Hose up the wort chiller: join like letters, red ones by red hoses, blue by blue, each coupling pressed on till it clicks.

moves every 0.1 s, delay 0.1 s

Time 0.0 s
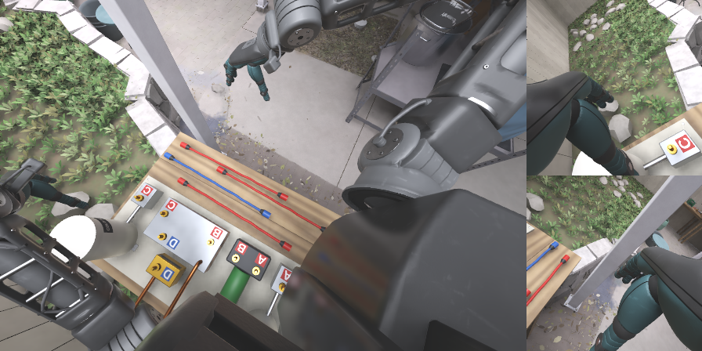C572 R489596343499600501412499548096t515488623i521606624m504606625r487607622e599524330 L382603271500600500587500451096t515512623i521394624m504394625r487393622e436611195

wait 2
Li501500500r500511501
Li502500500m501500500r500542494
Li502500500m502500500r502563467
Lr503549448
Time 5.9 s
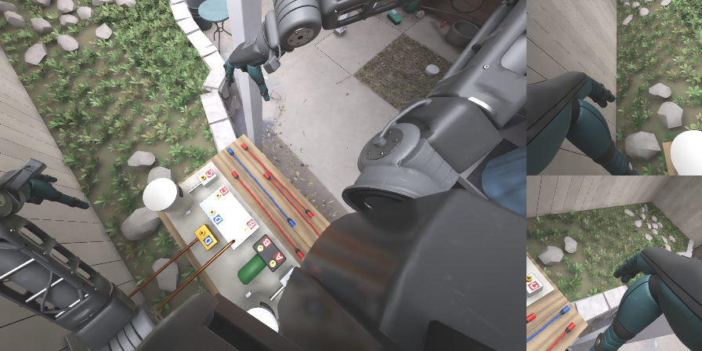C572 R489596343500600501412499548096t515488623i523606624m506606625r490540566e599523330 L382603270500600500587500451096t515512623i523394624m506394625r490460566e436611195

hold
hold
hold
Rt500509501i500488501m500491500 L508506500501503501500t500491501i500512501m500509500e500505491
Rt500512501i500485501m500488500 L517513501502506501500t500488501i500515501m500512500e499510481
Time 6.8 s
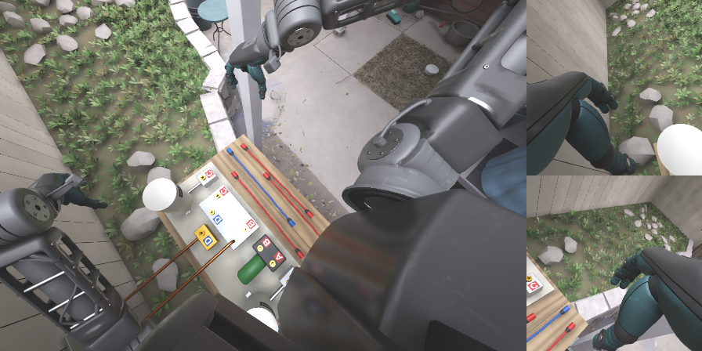C572 R489595343499600500412499548067t515505624i524586625m506589625r490540566e599523330 L394613271497600503579505439067t515495624i524414625m506411625r490460566e437619181

Rt500511500i500488500m500488500 L546532502502516502500t500489500i500512500m500512500e519524478
Rt500510500i500495500m500488500 L546531502501515501500t500490500i500505500m500512500
Rt500508500i500495500m500495500 L546530501500515501500t500492500i500505500m500505500
Rt500502500i500498500m500496500 L547530501500515501500t500498500m500504500
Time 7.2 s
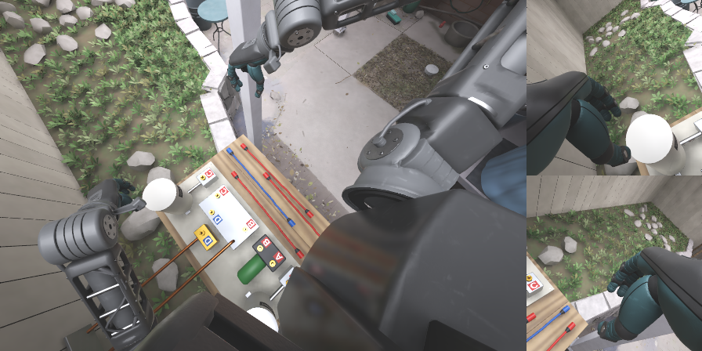C572 R489596343499600500412499548040t515519624i524574625m506574625r490540566e599523330 L414627272495600506563508423040t515481624i524426625m506426625r490460566e446629172

Rt500499500i500499500m500499500 L547530501500515500500t500501500i500501500m500501500
Rt501507498i499496499m500494498r500500499 L546530501499514499500t501493498i499504499m500506498r500500499
Rt500501500i500499500m500499500r501500500 L546530501499514499500t500499500i500501500m500501500r500500501
Rt500508499i500496499m500496499r500500499 L546530501499514499500t500492499i500504499m500503499r500500499
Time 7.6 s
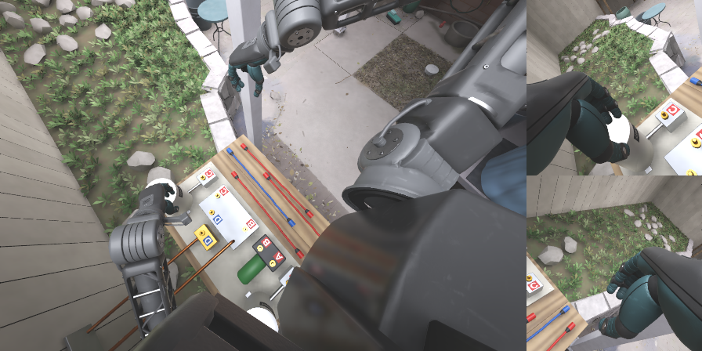C572 R489596343499600500412499548031t516524624i523570625m506570624r490540566e599523330 L434640272496600507544508411031t516476624i523430625m506430624r490460565e453635165

Rt499498501i500502501m500502501r500500501 L546531501498514499500t499502501i500498501m501498501r500500501
Ri500502500 L546530501498514499500i500498500
L546530501498514499500m500498501
Rt500499500 L546531501498514498500
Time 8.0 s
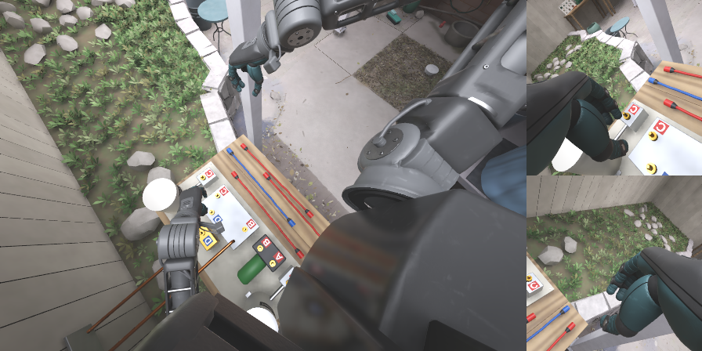C572 R489596343499600501412499548033t515523624i524571625m506571625r490540566e599523330 L455653273498600505524505403033t515477624i523429625m507429625r490460566e459638161

L545531501497514497500
L545531501497514497500
L545531501497514497500
L545532501497515497500
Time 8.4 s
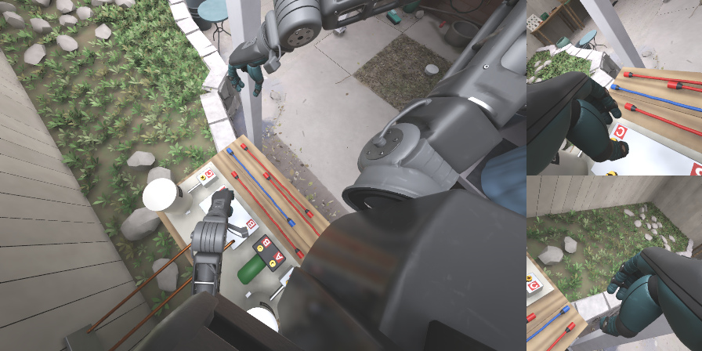C572 R489596343499600501412499548034t515523624i524571625m506571625r490540566e599523330 L475667273502600500503500400034t515478625i524429625m506429626r490460566e464640161

L544532501497515496500
L544532502497515495500
L543533501497516495500
L543533501497517494500
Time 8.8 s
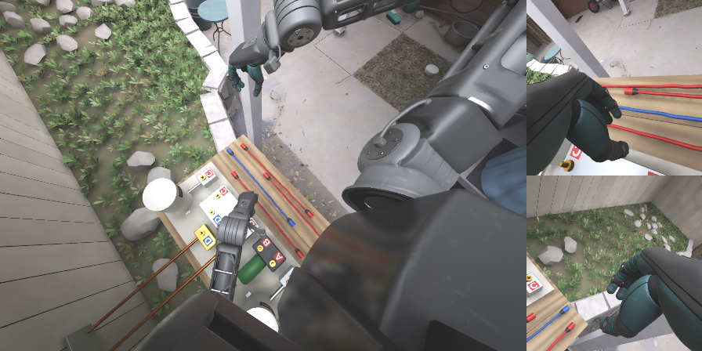C572 R489596343499600501412499548034t515523624i524571625m506571625r490540566e599523330 L492679273506600495483497402034t515478625i524429625m506429626r490460566e468642164

L541532501496517493500e499500519
L538531502496517493500e497498523
L532529502496517493500
L528526501497517492500
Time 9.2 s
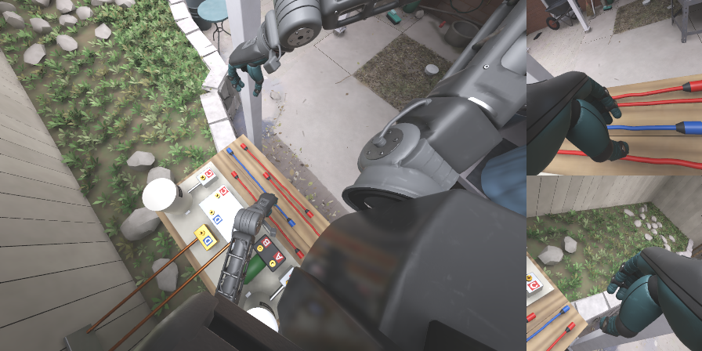C572 R489595343499600501412499548034t515523624i524571625m506571625r490540566e599523330 L513695274514598486455494411034t515478625i524429625m506429626r490460566e469642174

L523523501497517492500
L518520502497517491500
L512516502497517491500
L507512502497515491500
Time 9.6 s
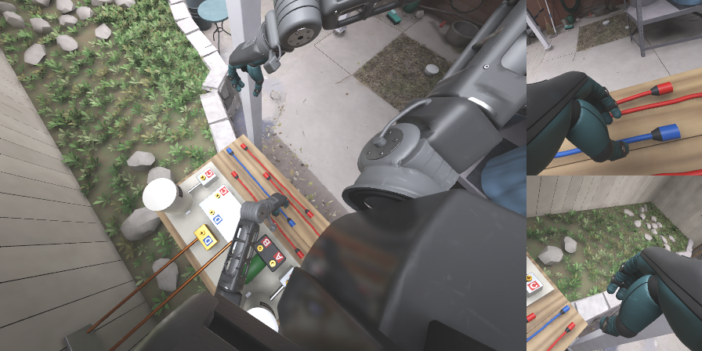C572 R489596343499600501412499548034t515523624i524571625m506571625r490540566e599523330 L522705274521595477432497426034t515478625i524429625m506429626r490460566e471641185

L503507500498509494500
hold
hold
hold
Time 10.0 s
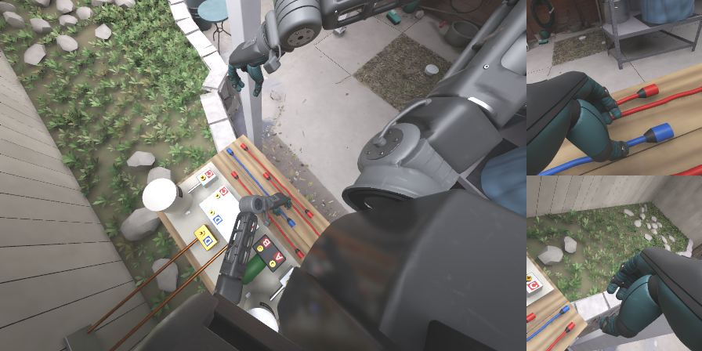C572 R489596343499600501412499548034t515523624i524571625m506571625r490540566e599523330 L524707274525593472424500434034t515478625i524429625m506429626r490460566e473640189

L500500501
hold
R499500502500500502500
R497500504500500503500
R496500506500501505500
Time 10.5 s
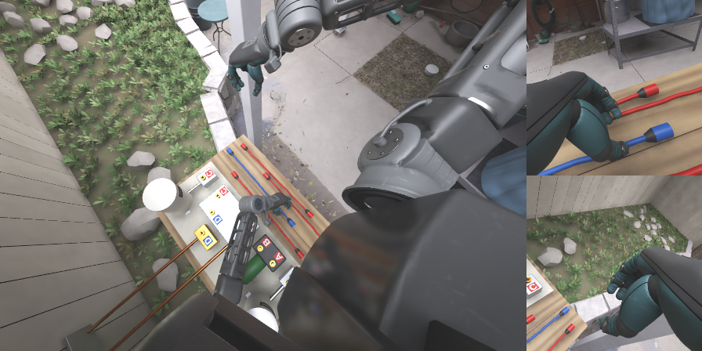C572 R489596343498600501412498548034t515523624i524571625m506571625r490540566e599524330 L524707274525593472425500434034t515478625i524429625m506429626r490460566e473640189

R495501508500501506500
R494501509500500508500
R493501510499500509500
R492501511499500510500
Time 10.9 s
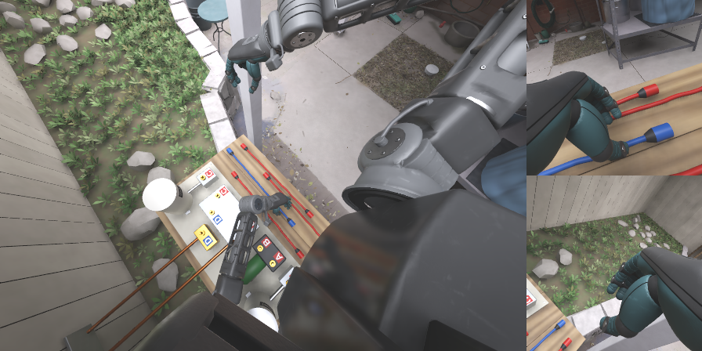C572 R486596347488599500413489548034t515523624i524571625m506571625r490540566e600526330 L524707274525593472425500434034t515478625i524429625m506429626r490460566e473640189

R491501512500499511500
R491502513501498513500
R491503513502496513500
R490505512503493513500
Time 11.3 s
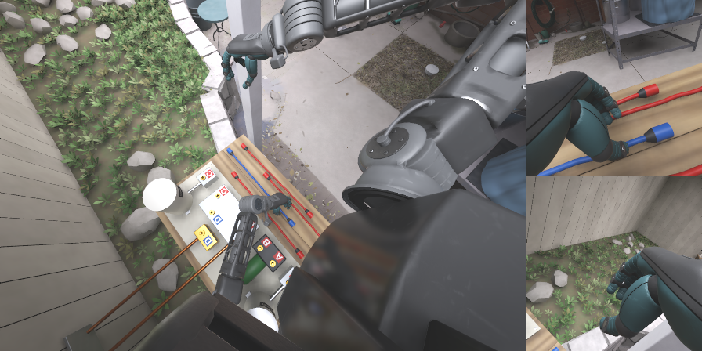C572 R481596352470595500415474546034t515523624i524571625m506571625r490540566e603530331 L524707274525593472425500434034t515478625i524429625m506429626r490460566e473640189

R489507510505491512500
R489509508507489511500
R488512505509488510500
R488516502511486509500
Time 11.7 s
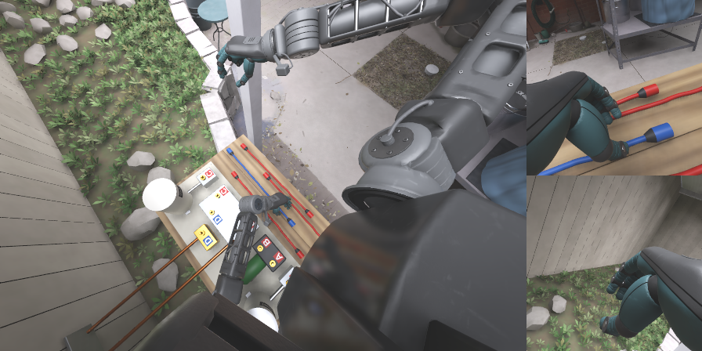C572 R475600357452588503416454528034t515523624i524571625m506571625r490540566e604543337 L524707274525593472425500434034t515478625i524429625m506429626r490460566e473640189

R487519499513483507500
R486522496515482506500
R485526492517481505500e489529514
R485530487518479505500
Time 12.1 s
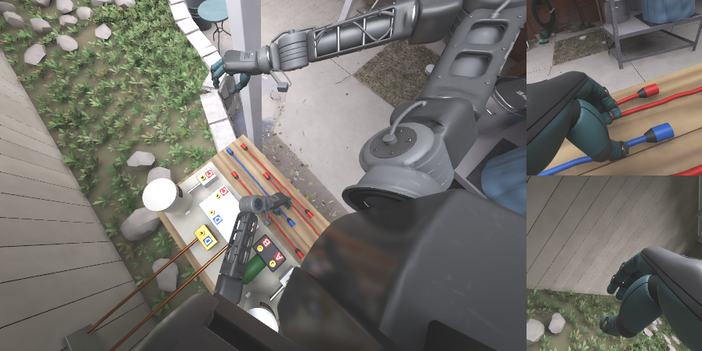C572 R470608356444582507417444498034t515523624i524571625m506571625r490540566e601550341 L524707274525593472425500434034t515478625i524429625m506429626r490460566e473640189

R485536482520477504500
R486539478521475504500
R489543473520474503500
R491547469520472502500
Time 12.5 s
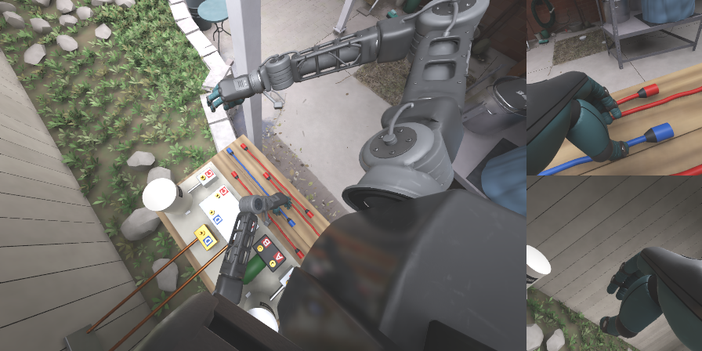C572 R462626346435576509432448448034t515523624i524571625m506571625r490540566e591567348 L524707274525593472425500434034t515478625i524429625m506429626r490460566e473640189

R494550465521471501500e474530509
R497552463521469501500e472524508
R500553463522467501500
R505557463521466499500
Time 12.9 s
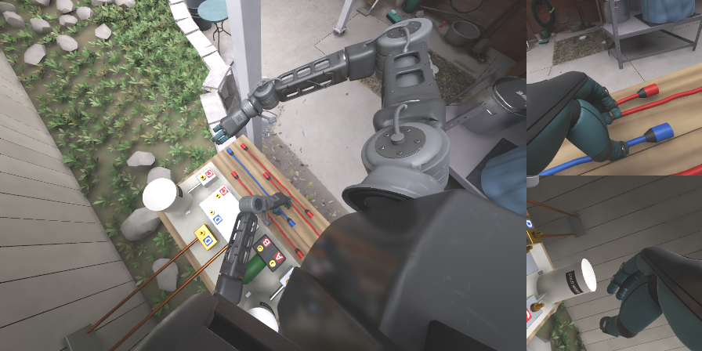C572 R460646332431573502462467414034t515523624i524571625m506571625r490540566e582577351 L524707274525593472425500434034t515478625i524429625m506429626r490460566e473640189

R509558465521466499500
R513557469521465498500
R516556474521464497500
R517553480521463497500
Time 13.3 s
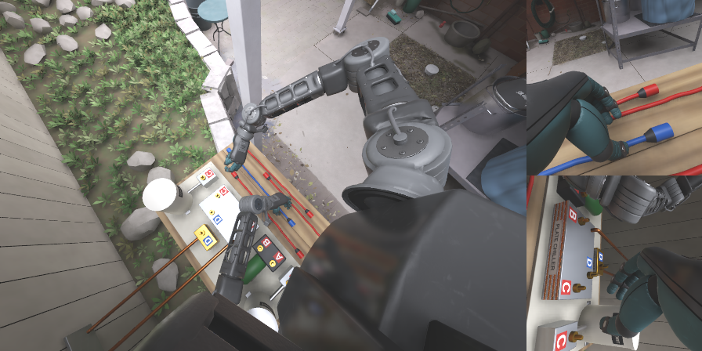C572 R466675315436576489519502402034t515523624i524571625m506571625r490540566e565590352 L524707274525593472425500434034t515478625i524429625m506429626r490460566e473640189

R519551486520463497500
R519548493520464496500e464511496
R518544500521464495500e464509495
R515538507521465495500
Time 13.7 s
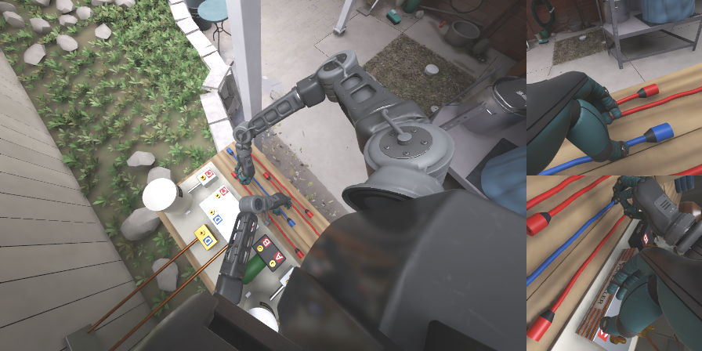C572 R473694311447583481563523426034t515523624i524571625m506571625r490540566e553595350 L524707274525593472425500434034t515478625i524429625m506429626r490460566e473640189

R512533513521466495500
R508528518521468494500
R504522522520470494500
R500516525520471495500
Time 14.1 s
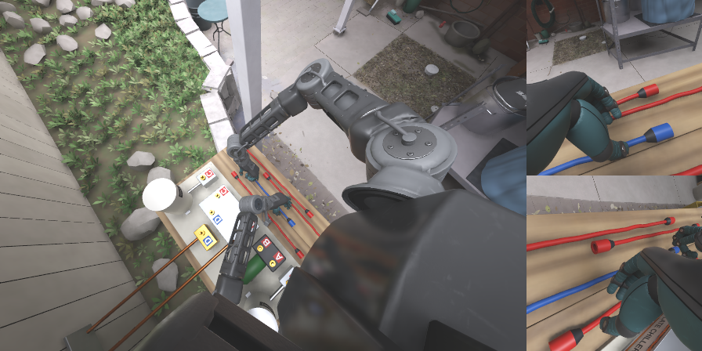C572 R479708317463592485591533476034t515523624i524571625m506571625r490540566e539598347 L524707274525593472425500434034t515478625i524429625m506429626r490460566e473640189

R496511526520473495500
R491506526519475495500e477505489
R488503525518478495500
R487500523518480496500
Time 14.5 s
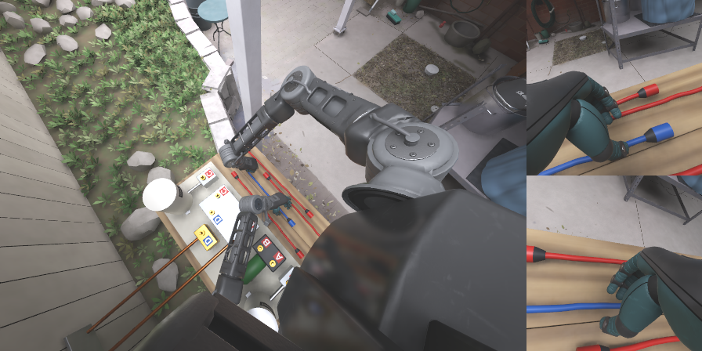C572 R476713331475597502593524527034t515523624i524571625m506571625r490540566e526600341 L524707274525593472425500434034t515478625i524429625m506429626r490460566e473640189

R485496522517482497500
R485494519515484497500
R485493516513486497500e487502492
R486493514512488498500e490503493
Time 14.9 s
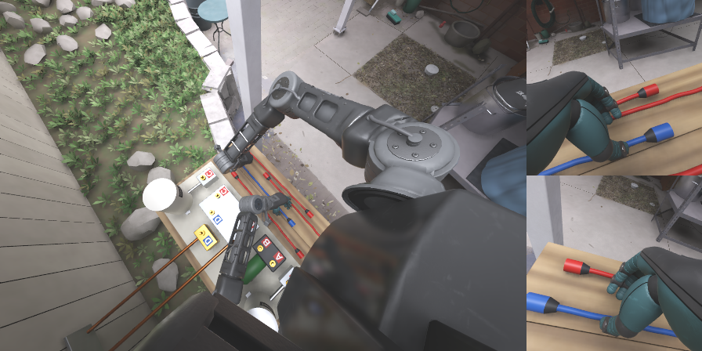C572 R469710340477596518584510554034t515523624i524571625m506571625r490540566e518600338 L524707274525593472425500434034t515478625i524429625m506429626r490460566e473640189

R488493511510490499500e492501495
R489494509508492499500
R492495506506495499500
R495497503504497499500
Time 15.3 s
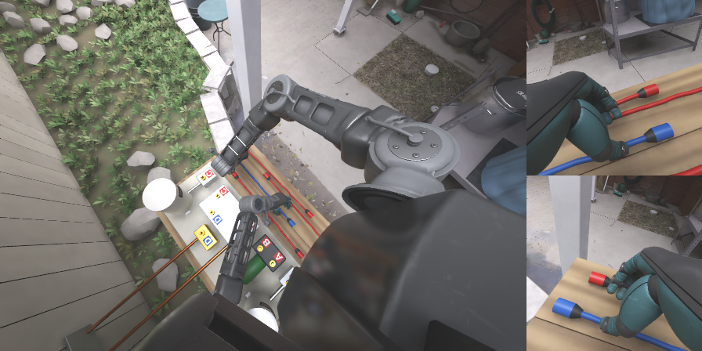C572 R465708344476593526577502564034t515523624i524571625m506571625r490540566e516600336 L524707274525593472425500434034t515478625i524429625m506429626r490460566e473640189

R498499502502498500500
hold
hold
hold
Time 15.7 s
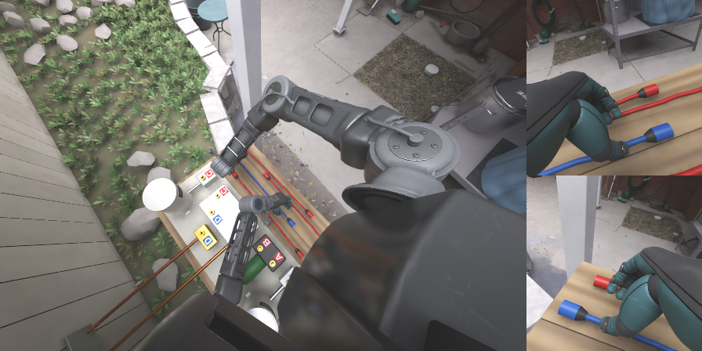C572 R464707345475593528575500566034t515523624i524571625m506571625r490540566e515600335 L524707274525593472425500434034t515478625i524429625m506429626r490460566e473640189

R495505504 L505506494500501500500
R490511510 L511512488
R488515512500501500500 L514517484500502500500
R488516512 L514518483
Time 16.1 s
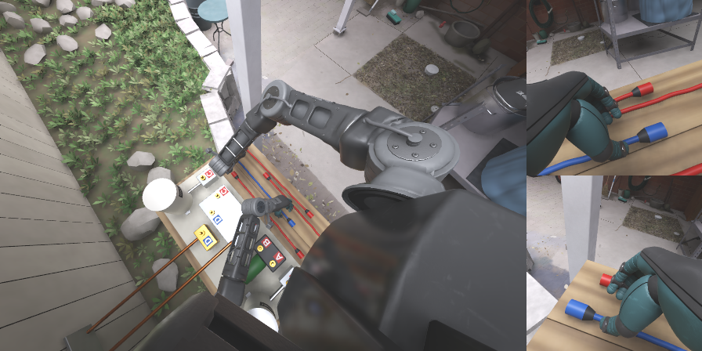C572 R461710348475593528576500565034t515523624i524571625m506571625r490540566e513601333 L527710271524593472424500435034t515478625i524429625m506429626r490460566e474641188

R488515512 L513518485500501500500
R490515510 L511517487500501500500
R492514507 L508515491500501501500
R495513505 L505513494
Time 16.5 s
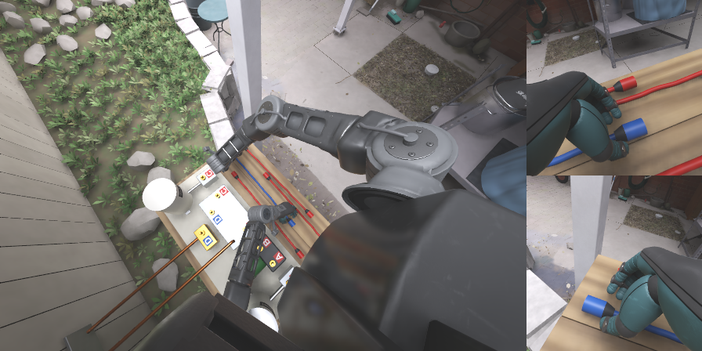C572 R456718353476593528576500565034t515523624i524571625m506571625r490540566e509609325 L532719264523593471422500437034t515478625i524429625m506429626r490460566e478643185

R498510503 L502510498500501500500
R499507501 L501507500
L499507498m500498501
R499503499 Lm500496502
